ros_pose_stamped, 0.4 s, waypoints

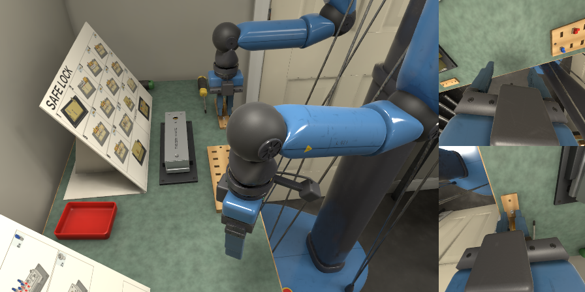R 293 -177 45, 0 1 -100, 100 0 0, 18. L 330 286 114, 0 0 -100, -49 -87 0, 75. Base. Camera 419 570 575, -11 -74 -67, -99 13 2
right_pose: {position: {x: 0.2930, y: -0.1774, z: 0.0453}, orientation: {x: -0.706, y: -0.708, z: -0.001, w: 0.003}}
right_gripper: {position: 0.0176}
left_pose: {position: {x: 0.3304, y: 0.2856, z: 0.1139}, orientation: {x: 0.967, y: -0.255, z: 0.002, w: 0.001}}
left_gripper: {position: 0.0753}
base: {forward: 0.0000, left: 0.0000, turn_left: 0.000}

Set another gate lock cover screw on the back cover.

right_pose: {position: {x: 0.2938, y: -0.1771, z: 0.0236}, orientation: {x: -0.706, y: -0.708, z: 0.000, w: -0.001}}
base: {forward: 0.0001, left: 0.0000, turn_left: 0.000}
